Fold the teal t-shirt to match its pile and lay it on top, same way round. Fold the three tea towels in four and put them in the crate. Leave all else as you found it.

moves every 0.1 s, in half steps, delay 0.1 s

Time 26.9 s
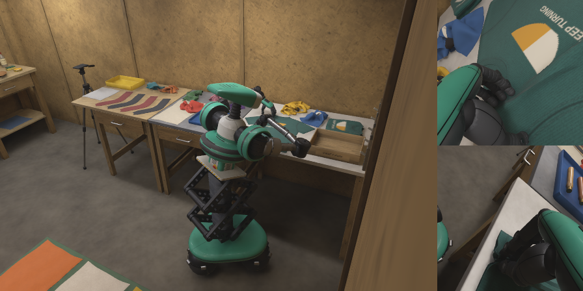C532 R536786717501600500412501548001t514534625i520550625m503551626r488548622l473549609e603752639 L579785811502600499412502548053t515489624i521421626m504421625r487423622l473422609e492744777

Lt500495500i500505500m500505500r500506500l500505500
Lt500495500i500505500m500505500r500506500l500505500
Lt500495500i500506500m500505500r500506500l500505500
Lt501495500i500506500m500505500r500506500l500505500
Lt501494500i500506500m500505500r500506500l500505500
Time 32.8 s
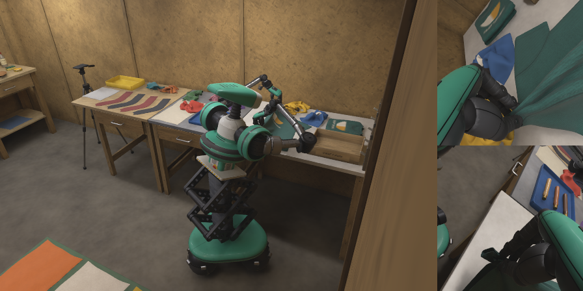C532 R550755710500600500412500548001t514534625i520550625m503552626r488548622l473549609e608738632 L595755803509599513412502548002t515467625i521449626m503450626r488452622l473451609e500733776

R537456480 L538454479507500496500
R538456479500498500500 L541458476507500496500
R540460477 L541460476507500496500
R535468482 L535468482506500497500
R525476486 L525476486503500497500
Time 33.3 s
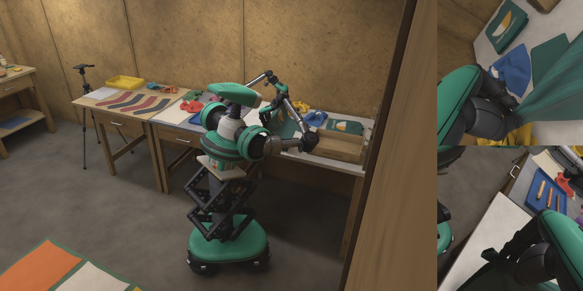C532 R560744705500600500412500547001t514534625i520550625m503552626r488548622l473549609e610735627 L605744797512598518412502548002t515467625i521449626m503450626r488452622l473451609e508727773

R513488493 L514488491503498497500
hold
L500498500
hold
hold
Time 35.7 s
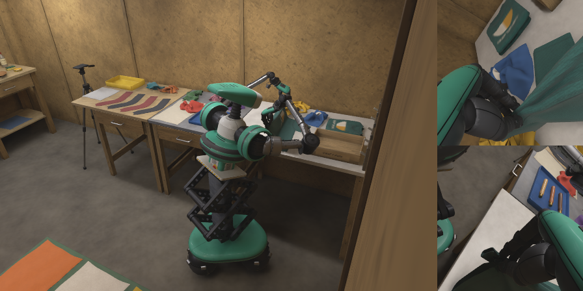C532 R561749704500600500411500546001t514534625i520550625m503552626r488548622l473549609e610738626 L606749797512597521412501547002t515467625i521449626m503450626r488452622l473451609e506730774

R470522516e497502514 L470520516496500501500t504464484
R462516518 L465518518494500503500
R456514521500500500500 L460516523494500503500
R455516523 L458516523494500503500
R456518521 L458516523494500503500
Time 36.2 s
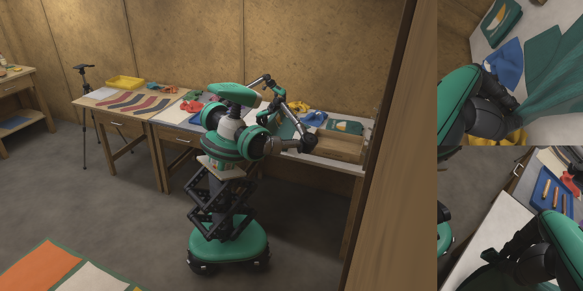C532 R551754709500600500411500546001t514534625i520550625m503552626r488548622l473549609e608739632 L597754801510598517412501547002t515467625i521449626m503450626r488452622l473451609e500733776

R459520521 L462518521494500503500
R465524518 L468522518494500503500
R468526516 L469526517494500503500
R469530514 L470530516493500504500e479506504
R472532514 L470532516493500504500
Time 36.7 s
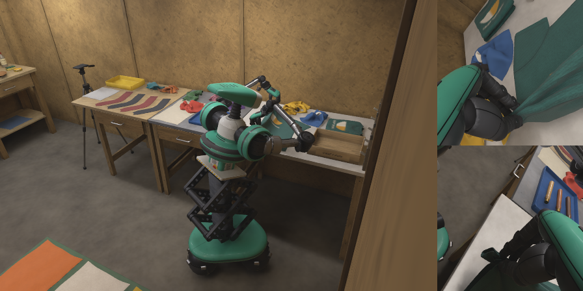C532 R542761714500600500411500546001t514534625i520550625m503552626r488548622l473549609e606741639 L588760806508599512411502546002t515467625i521449626m503450626r488452622l473451609e493736778

R472534514 L472534514494500503500
R472532514 L472534514494500503500
R470532516 L473530516494500503500
R469530517 L472528517494500503500
R468528516 L469528517494500503500
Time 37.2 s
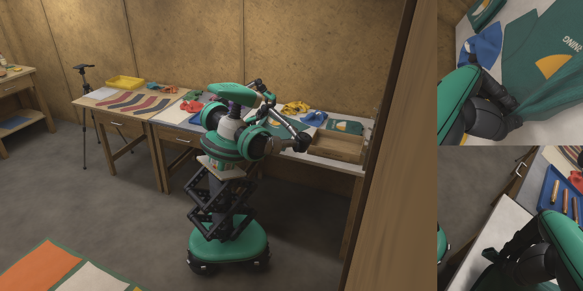C532 R535769718500600500411500546001t514534625i520550625m503552626r488548622l473549609e603745643 L581769810506600507411502546002t515467625i521449626m503450626r488452622l473451609e489739778

R465526516e489504523 L469528517494500503500
R466526517500500500500 L469526517494500503500
R466524517 L466522517494500503500
R465522518 L465522518496500504500
R462520518 L465520518497500503500
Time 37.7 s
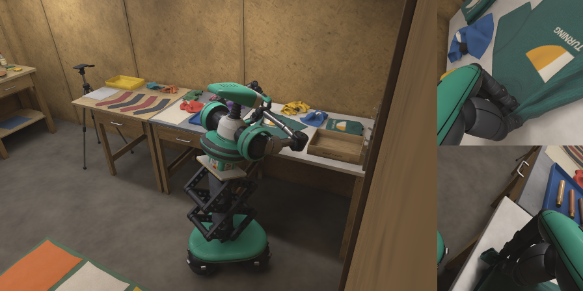C532 R526776722500600499411500546001t514534625i520550625m503552626r488548622l473549609e600747650 L573775814503600502411502546002t515467625i521449626m503450626r488452622l473451609e485741779

R463520520 L466520517497500503500
R462520518 L465518518
R462516518 L465516518497500500500
R465514518 L463516520497500500500
R470512516 L470514516
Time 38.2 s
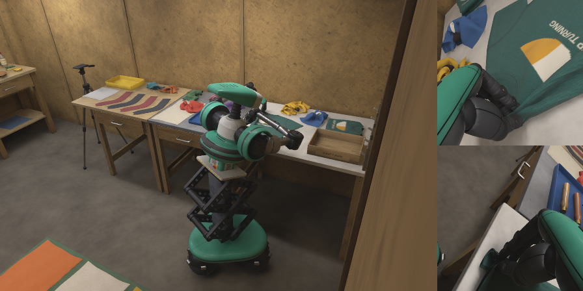C532 R517781727500600500411500546001t514534625i520550625m503552626r488548622l473549609e594748657 L564780819502600500411502546002t515467625i521449626m503450626r488452622l473451609e481742779

R477508511 L479508510499500501500
R486504506 L489504506
L494500503
hold
hold
hold
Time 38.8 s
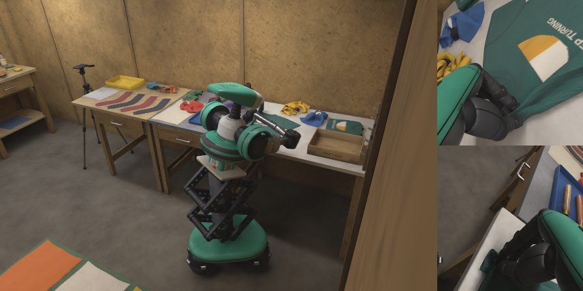C532 R514782729500600500411500546001t514534625i520550625m503552626r488548622l473549609e592749660 L561782820501600499411502546002t515467625i521449626m503450626r488452622l473451609e480742779

R497500500t505534485l499501500 L496498501t504465485i498520491r500500499
R494500503t503521491i500494497m501500498r499509501l497508502 L494498503t502478492i499508497m501499498r499492501l497492502
R492498503t502496499i501516502m501514500r499524502l496521503 L493498504t500505499i501486501m500484500r499478502l496480503
R490498504501500501500t501476500i500530500m500531500r500531500l500534500 L492500503t500522499i500469500m501468499r499470500l499467500
R493498504t501469501i500531499m501529500r500530499 L490498504t500528500i500468499m500470500r500471499l501473499
R493500504t500476500i499521498m501519499r501517498l503518497 L490498504t500523500i499477498m501481499r501482498
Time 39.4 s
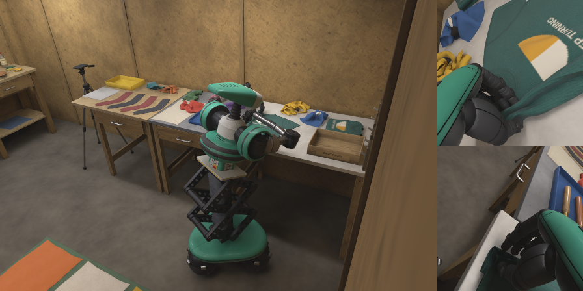C532 R512782730499600500411499546044t515518625i521575626m503578626r487577623l471579611e591749661 L559781821501600499411502546044t515482625i521424627m504422626r486424623l470421611e479742779

R493498504t500491499i500510499m501507499l502508498 L493498504t500509500i500491499m500493500l502492498
R492498503i500503500 L492500503
R492498503501500501500i500501500e500488506 L492498503m500499500
R492496503e503480506 L492496503i500501500
R493482504e504464507 L493482504
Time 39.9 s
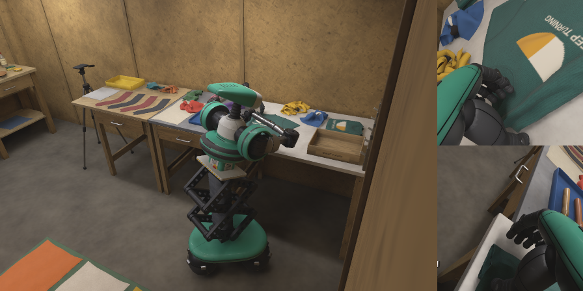C532 R510782731499600501411498546061t515509624i521585625m504584625r488585622l473587609e591747662 L557781822501600499411502546061t515491625i521415626m504415625r487415622l472413609e478742779

R493466504e504450510 L493468504
R494450503e507432510 L494450503
R496444501e507424507 L494446500
R500452500e506438503 L500452500
R504466499e506460497 L504468499
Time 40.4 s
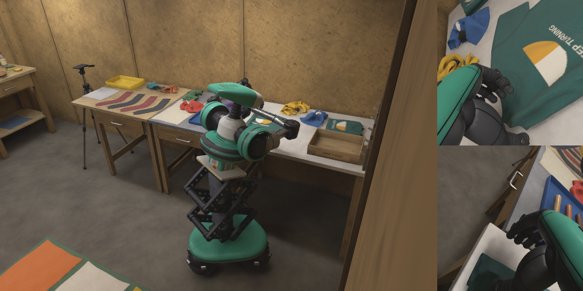C532 R509771731499600501411499546061t515509624i521585625m504584625r488585622l473587609e592731664 L555770823502600499411502546061t515491625i521416625m504415625r487415622l472413609e478738780

R513478493e510482490 L513482493501500499500
R523482489e514490483 L520482489
R532486482e521498473 L530484482503500500500
R540486477e525500466 L537486477504500499500
R549488473e530504459 L548488472504500499500
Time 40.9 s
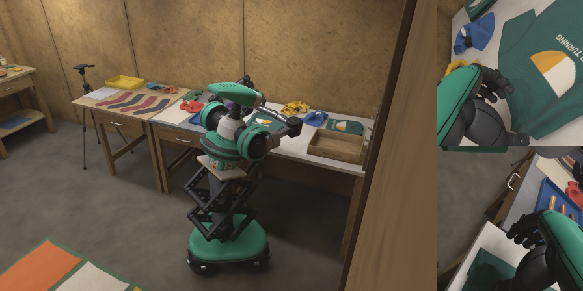C532 R515766728499600501411498546061t515509624i521585625m504584625r488585622l473587609e596729659 L561766820502600501411502546061t515491625i521416625m504415625r487415622l472413609e481737780

R556490469e532504453 L554490469506500497500
R566492464e535508442 L564492464506500497500e527496499
R573492460e534508435 L569492462506500497500
R583494456e534510426 L576492457506500497500
R585498455e531512424 L579496455507500496500
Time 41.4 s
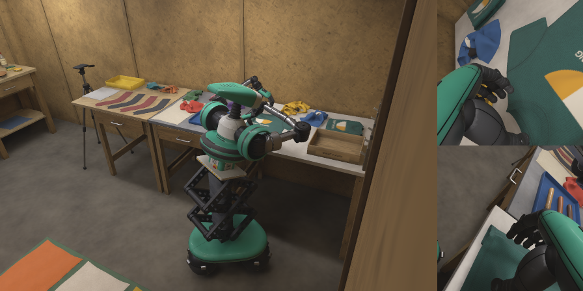C532 R532764719499600501411498546061t515509624i521585625m504584625r488585622l473587609e605731644 L578764811504600506411501546061t515491625i521416625m504415625r487415622l472413609e489736779

R576500460e524510433 L572498459
R558498470e515506448 L554496469504500496500
R530500482 L528500483
hold
hold
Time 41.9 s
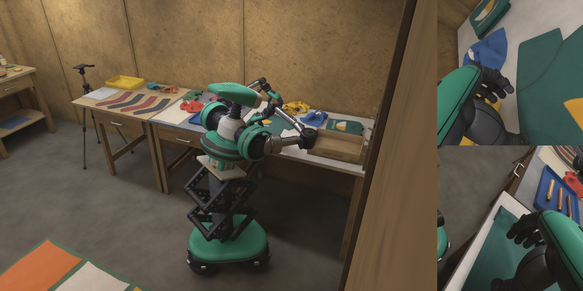C532 R545764712498600501411498546061t515509624i521585625m504584625r488585622l473587609e609732632 L590764805506599509411501546061t515491625i521416625m504415625r487415622l472413609e495737777

hold
R507508499 L508508500496500501500
R514518497 L518518499494500503500
R521532496 L528532497490500504500
R521542496 L531542500489500506500
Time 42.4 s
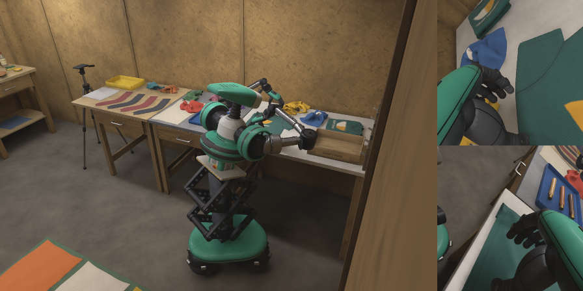C532 R547767712499600501411498546061t515509624i521585625m504584625r488585622l473587609e609734631 L593768804504600504411502546061t515491625i521416625m504415625r487415622l472413609e500737776

R518548496 L525548500490500504500
R513550499 L518548499494500503500
R507550499e500518489 L507548499
R501552499 L501548499
R499542499 L499540501
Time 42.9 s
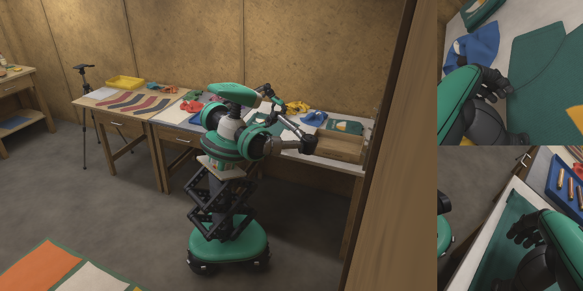C532 R550780712498600500411498546061t515509624i521585625m504584625r488585622l473587609e609740628 L597780804502600499411502546061t515491625i521416625m504415625r487415622l472413609e507740772

R500532500 L500528500
R500516500 L500514500
R500506500
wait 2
R499502499 L500502500
R499504499 L500504500
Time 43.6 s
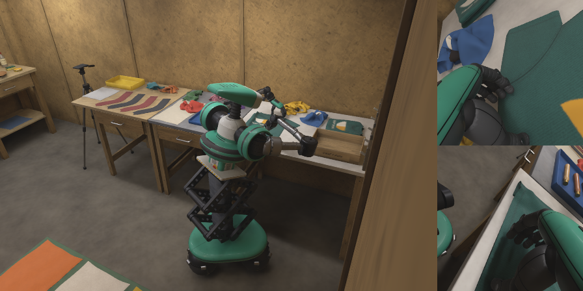C532 R550785712498600501411498546061t515509624i521585625m504584625r488585622l473587609e609742627 L597784804502600499411502546061t515491625i521416625m504415625r487415622l472413609e507742772

R500506500 L499508499
R500506500 L499508499
R500508500 L500508500
R500508500 L500510500
R500508500t500501500
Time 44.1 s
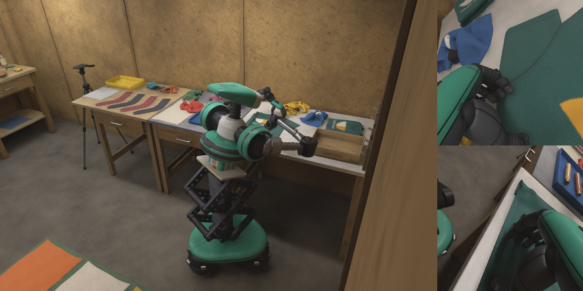C532 R550786712499600501411499546061t515508624i521585625m504584625r488585622l473587609e608743627 L597785804502600499411502546061t514492625i521416625m504415625r487415622l472413609e508742772

Rt500501501 Lt501499500
hold
Lt502499500
Rt501502500
hold
Lm500501500
R499506501t501505500i500495500m500495500r500495500l500494500 L499508501t501495500i500505500m500505500r500505500l500506500
R497506503 L497508503
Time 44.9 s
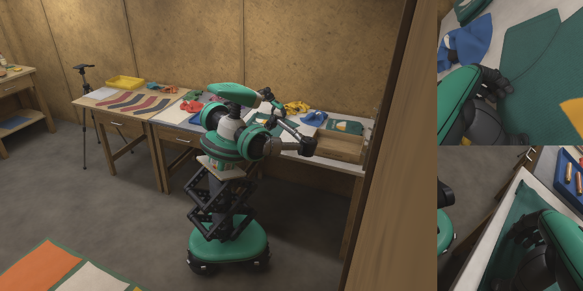C532 R550786711499600500411499546060t515509624i521584625m504584625r488584622l473586609e609743628 L597785804502600500411502546060t514491624i521416625m504416625r488416622l472415609e507743772

R493506504i500495500m500495500r500495500l500494500 L494508503499500501500i500505500m500505500r500505500
R493506504500500500500t500505500i500495500m500495500r500495500l500495500 L494510503t501495500i500505500m500505500r500505500l500505500
R493506504t500505500i500495500m500495500r500495500l500494500 L494510503t501495500i500505500m500505500r500505500l500505500
R493506504t500505500i500495500m500495500r500495500l500494500 L493510504t501495500i500505500m500505500r500505500l500505500
R493506504t501506500i500495500m500495500r500494500l500495500 L493508504t501495500i500505500m500505500r500506500l500505500
